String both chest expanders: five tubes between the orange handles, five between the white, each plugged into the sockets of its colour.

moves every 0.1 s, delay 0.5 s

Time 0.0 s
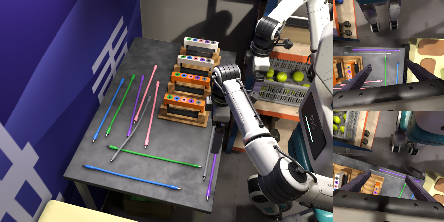C550 R575711450500600500490500400128e627638504 L537712398500600500491500400128e560656328

hold
B500500497
B499500490
B498500480
B497500470
B496500460
R501500501 L500500501 B495500452
B495500444
L501500501 B494501437
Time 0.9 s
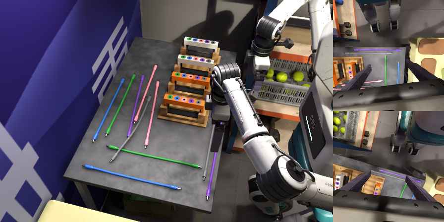C550 R578711452500600500487500401128e631638505 L538712401500600500488500401128e559656330

B494501431
B493500427
B493500424
B493501421
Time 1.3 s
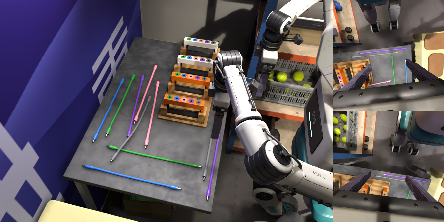C550 R589711461500600500473500404128e650639506 L542712417500600500474500403128e553656343

B493501420
L500500500 B492500421
B492500423
B493501425
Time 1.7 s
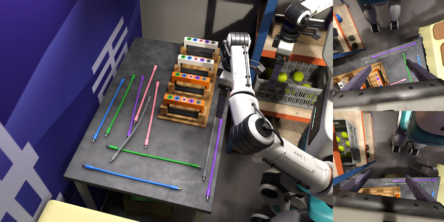C550 R609711471499600500453499412128e678639502 L554712438500600500453500412128e548656364

B494501429
B494500435
B494500442
B495500449
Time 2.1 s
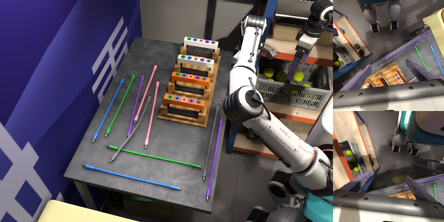C550 R633711477499600500433499426128e707639490 L572712459500600500433500425128e549656388

L499500499 B496500457
B497500466
L499500500 B498500476
R499500500 B499500486
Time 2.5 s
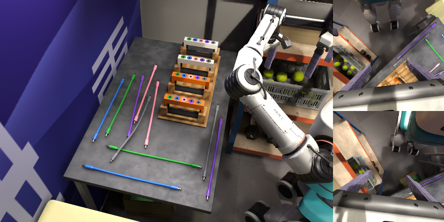C550 R654711477499600500420499441128e729639475 L590712472500600500420500440128e553656407

L499500500
L499500500
hold
hold
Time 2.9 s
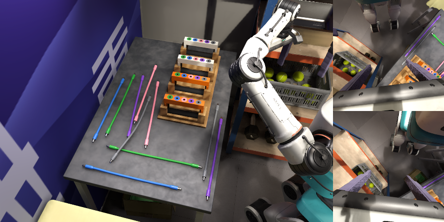C550 R665711476499600500413499450128e739639466 L601712477500600500414500450128e557656417

R499502500497502503460 L499502501500501500460
R498505500495505506460 L497504502501502500460
R498508501492507509460 L495506503502504500460
R497508501490509511460 L494507503502505499460
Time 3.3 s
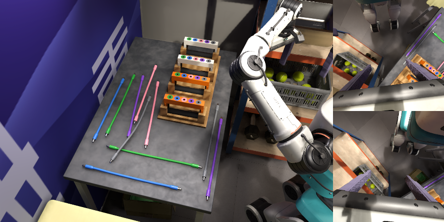C550 R665711476500600500413500450128e740638465 L601712477500600500413500450128e557656418

R496509501489510512460 L494507503501505499460
R494509500489510512460 L494507503501505500460
R494510500489510511460 L494506503502505500460
R494510499490510511467 L493506503502505500460
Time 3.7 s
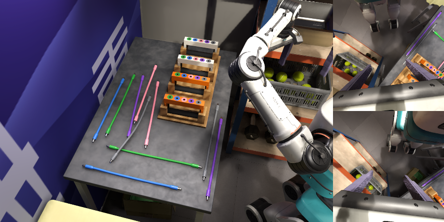C550 R664713476491599493411489456092e744643467 L599713478500600502412501453104e555657417

R494510499490509512500 L492505503501505500476
R493510499489509512500 L493505503500506500500
R492510499489510511500 L493505503501506500500
R491510498489510511500 L492505502501505500500
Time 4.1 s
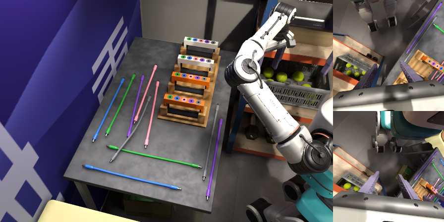C550 R662717476472594479409467474048e754656470 L597716480501600504408503460060e553660417

R490510498489510511500 L492504502501505500500
R490511498489510511500 L492504502500505501500
R489511498489510511500 L492504502500506501500
R489510498489510511500 L492504502500506500500
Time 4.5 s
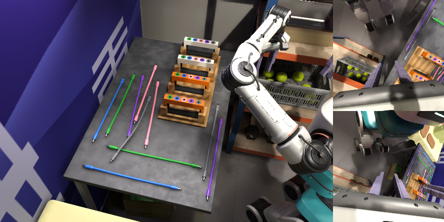C550 R659722476452583471415448494036e762671470 L594719481502600505405503468048e550662416

R488510499489510511500 L492504502501505500500
R488510500489510511500 L492504502501505500500
R489510502489510510500 L492504501500506501500
R489510504489510510500 L492503502500506501500
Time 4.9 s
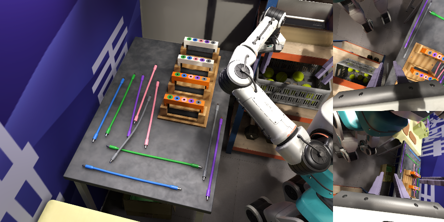C550 R655726475434567466426435516036e767689468 L590721482501600505403503476036e549664415

R489510506488510510500 L492503502500505501500
R488510508488511509500e500520488 L492503501500505500500
R486510510488511508500 L492504501500506500500
R483510511487511508500 L491504502500506501500
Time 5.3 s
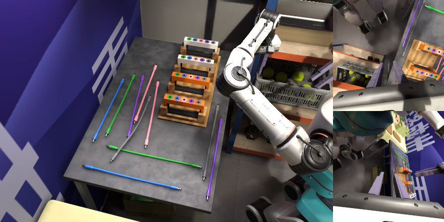C550 R649731475418547468443429541036e770707462 L586722483502600506401502485036e547666415

R481511513487511508500 L491503502500506501500
R480512514487511507500 L491503501501506500500
R477511515487511507500 L490503501501506500500e496500496
R474511515487512506500 L490504502500506501500
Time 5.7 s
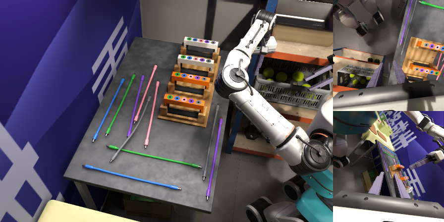C550 R644735478409532474459431559036e770717457 L583724483502600506400502493036e546667414

R471512516486512505500 L491503502500506501500
R469512516486511505500 L491504501500507501500
R466513516486511505500 L490504501500507501500
R464514517486511504500 L489504501500507501500
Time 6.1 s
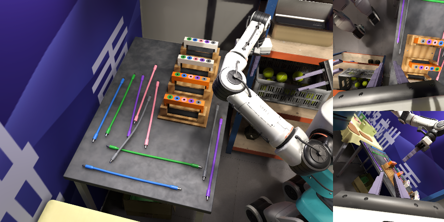C550 R635740484403516484478441577036e765728456 L579725484502600507400502502036e544668413

R463514518485511503500 L489504501500507501500
R461513518485511503500 L489503502500507501500
R459514519485511503500 L489503502500507500500
R458514520484510502500 L489504501500507500500
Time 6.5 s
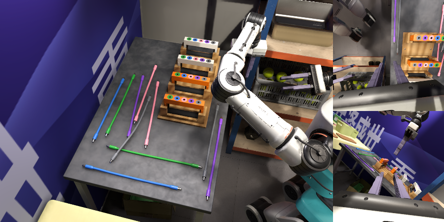C550 R621745491400506499496458591036e755740458 L575727485501600506401500512036e543669413

R458514521484510501500 L489504501500507501500
R458513522484510501500 L489504502500507501500
R458511521484511500500e457486533 L488504501500508501500
R458509520484511498500 L488504501500508501500
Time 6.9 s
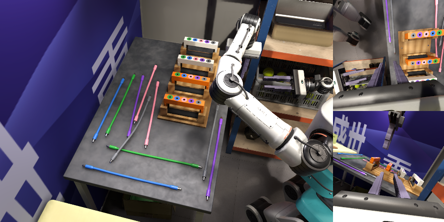C550 R604751499401502513513480597036e741748464 L570728485501600506403499523036e542671412

R460507520484511497500 L489503501500507501500
R462504519484511496500 L489503501500507501500
R465500516485511495500 L489503501500507501500
R468497515486511494500 L489503501500507501500
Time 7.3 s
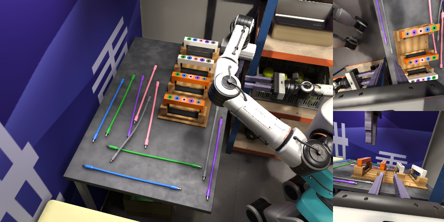C550 R582757508404505529529506595036e723745478 L564730486500600506406498535036e541673411

R473493514487512493500 L490503501500507501500
R478489514487512492500 L490502500500507501500
R484486512488512491500 L490502500500507501500
R488484512488512491500 L490502501500507501500
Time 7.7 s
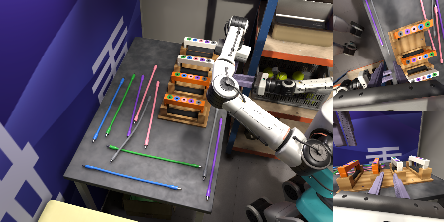C550 R568758515410517540543524587036e703737488 L560731486500600506410497544036e540674411

R491482512488512490500 L491502501499506501500
R493481513489512490500 L491502500499506501500
R495482512491513491500 L492502500500506501500
R497484510492512491500 L492502500500505501500
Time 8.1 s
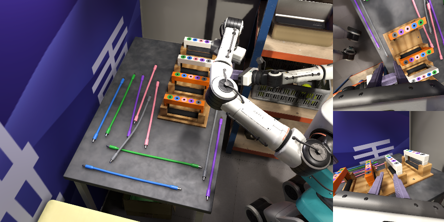C550 R557753522423537552563533570036e686724493 L555733487499600506416496555036e539675410

R498487507493509493500 L494501500500504501500
R499491503495507495500 L496500500500503501500
R500496501
L499500500
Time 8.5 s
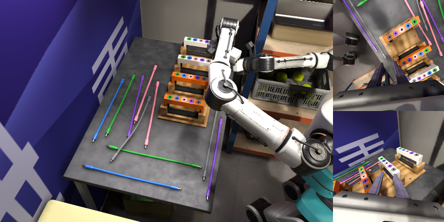C550 R555746527437553557577533554036e672712492 L552733487498600505421495561036e539676410

R500500501
hold
B501500501
B505500506
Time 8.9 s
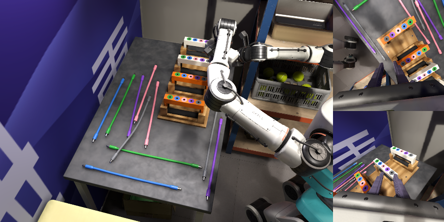C550 R554742529448562559585530543036e664706490 L550734487497600505424494565036e539676410

B512500515
B521501527
R499501500 B530501538
R498501499 L498501500 B537501548
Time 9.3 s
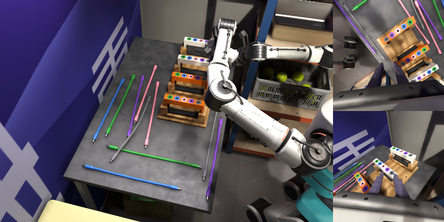C550 R554742529448562559585530543036e664706490 L550734487497600505424494565036e538676410

B544502557
L499500499 B550503564
R498501500 B554504570
B557504574
